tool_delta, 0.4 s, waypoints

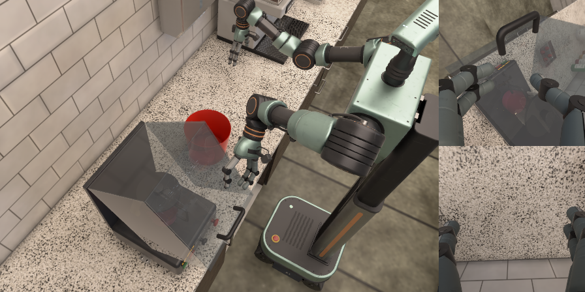R 131 1072 1239, 0 100 0, -49 0 -87, 126, tips 0 -75 146, 12 74 147, -12 74 147. L 79 896 471, -27 76 -58, -77 -54 -34, 44, tips 0 31 145, 12 -30 146, -12 -30 147. Camera 1335, 3 83 56, 100 -3 0

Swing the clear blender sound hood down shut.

R500500500500500500500 L443453578497494477500t500500500i500500500m500501500
